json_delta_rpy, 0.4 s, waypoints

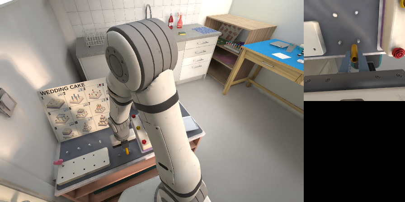R 356 129 93, 0 0 -100, 3 -100 0, 15. Base. Camera 1 120 744, 68 -26 -69, -36 -93 0

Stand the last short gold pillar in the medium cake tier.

{"arm": {"position": {"x": 7.9, "y": -20.3, "z": 99.9}, "grip": 0.09}}
